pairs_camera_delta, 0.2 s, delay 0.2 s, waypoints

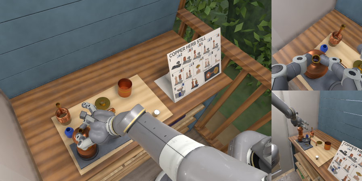R -200 150 726, -73 22 65, 24 -81 54, 12, tips 0 -21 175, 30 95 176, 0 14 177, -30 94 176. Base. Camera 940, 7 -58 -81

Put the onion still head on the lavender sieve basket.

position x=+0 y=+2 z=+4 rotation rx=-0.5 ry=-0.2 rz=+0.0 grip=-12 thumb thumb_x=+0 thumb_y=+9 thumb_z=-3 index index_x=+0 index_y=+0 index_z=+0 middle middle_x=+0 middle_y=-14 middle_z=-5 ring ring_x=+0 ring_y=+0 ring_z=+0 | base forward=+0 left=+0 turn_left=+0.0
